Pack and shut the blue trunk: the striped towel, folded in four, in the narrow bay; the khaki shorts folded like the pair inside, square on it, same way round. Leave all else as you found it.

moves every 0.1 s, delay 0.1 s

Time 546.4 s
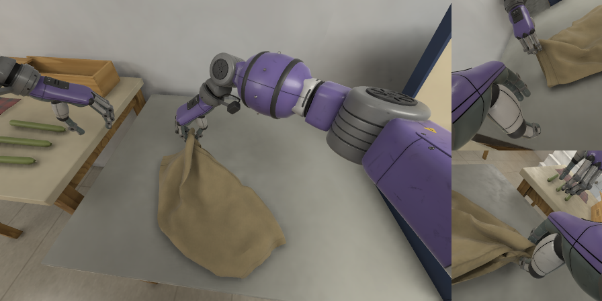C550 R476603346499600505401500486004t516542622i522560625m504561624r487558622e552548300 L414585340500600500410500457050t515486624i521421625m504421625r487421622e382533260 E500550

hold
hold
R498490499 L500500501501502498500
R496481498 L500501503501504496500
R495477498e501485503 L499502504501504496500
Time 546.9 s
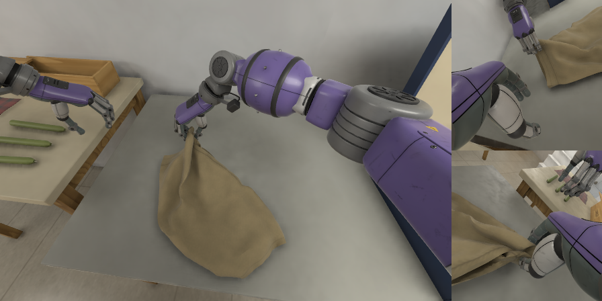C550 R476600346499600505401500486004t516542622i522560625m504561624r487558622e552548300 L414585340502600501409502459050t515486624i521421625m504421625r487421622e382533260 E500550

R496478497 L499502504501504496500
R496478497 L500501503502504496500
R496478497i499492498 L500501503502504496500
R495478497 L499502503501505496500
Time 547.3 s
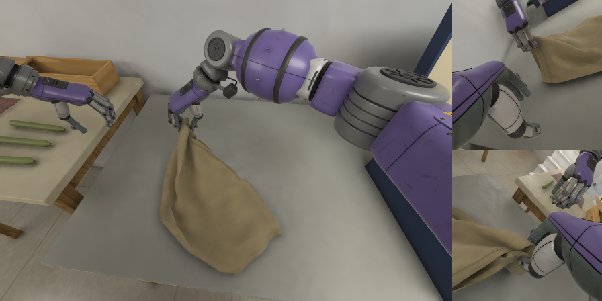C550 R474591345499600505401500486004t516542622i522560625m504561624r487558622e553542301 L414586342508600503407509465050t515486624i521421625m504421625r487421622e383535263 E500550

R495479497 L499502504501505496500
R496479497m500498500r500499500 L500502504501504496500
R496478497t500509497i499491497 L500502503501504496500
R495478497 L500501503501504496500
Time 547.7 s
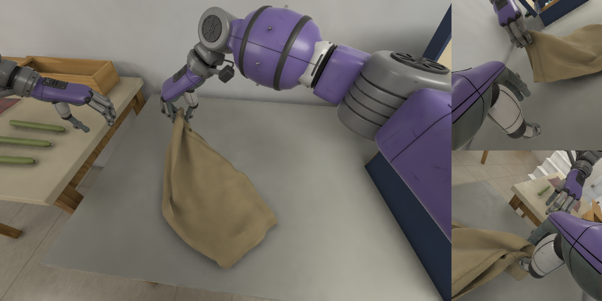C550 R472581344499600505401500486004t516542622i521560625m504560624r487557622e553537301 L414587344515599503405515472050t515486624i521421625m504421625r487421622e385536266 E500550

R495478497m500498499e497485501 L499501504502504496500
R496478497t501510497r500499500 L499502504502504496500
R496478498m500497499 L499502503501505496500
R496479497 L500502504501505497500
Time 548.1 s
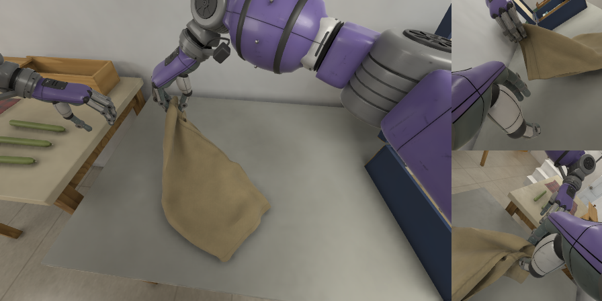C550 R470572342499600506401500486003t516542622i520560625m504560624r487556622e552532302 L414587345521598505405522478050t515486624i521421625m504421625r487421622e388538269 E500550

R496480497t501510496i500490497 L500502504501504497500
R497487498 L500501502
R499495500t501511496r500499500
R500499500 L500500500500500500500
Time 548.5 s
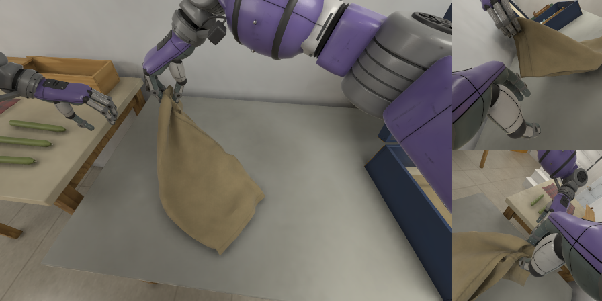C550 R469565341499600505401500486003t516542622i521560625m504560624r487556622e550528302 L414588346525597505405526483050t515486624i521421625m504421625r487421622e391540273 E500550

hold
Rm500497499
Ri500489496
hold
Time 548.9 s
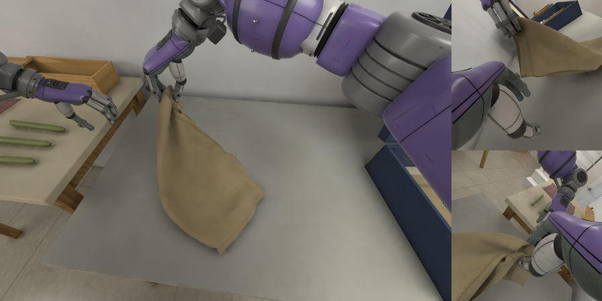C550 R469565341499600505401500486003t516542623i521560626m504560624r487555622e550528302 L414588347525597505405526483050t515486624i521421625m504421625r487421622e391540273 E500550

hold
hold
R501508500 L503501499i500499500r500499500
R502516500 L506502498500500501500m500499500
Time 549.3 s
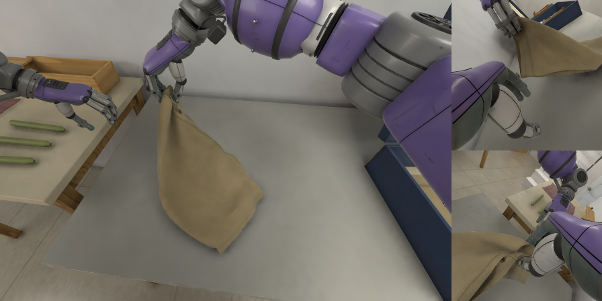C550 R469567342499600505401500486003t516542623i521559625m504560624r487555622e551529302 L414588346525597505405526483050t515486624i521421625m504421625r487421622e391540273 E500550

R503519500 L507502498
R503518500 L507502498500500501500t500501500i500499500r500499500
R502519500e503508500 L507502497500500501500
R502519500e502508500 L507502497499500502500i500499500m500499500r500499500
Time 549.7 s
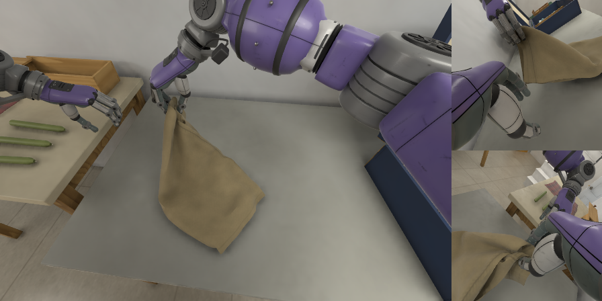C550 R470574342499600505401500486003t516542623i521559625m504560624r487555622e552533302 L417589346524597505404524483052t515486624i521420625m504420625r487420622e390540272 E500550

R502519500e503509499 L507502498
R503519500e503510499 L507502498500500501500t500501500i500499500r500499500
R503519500e503509499 L507503498500500501500
R503519499 L507502498500500501500
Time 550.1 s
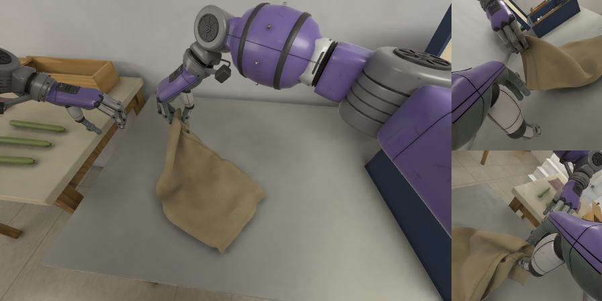C550 R471584342499600505401500486003t516542623i521559625m504560624r487555622e553537301 L420590344521598504404522483053t515487624i521419625m504419625r487419622e389540270 E500550

R507517500499499501500 L508503497
R511514500499499502500 L509504496500500501500
R514514500500500503500 L510505496
R514514500499500503500 L511505496
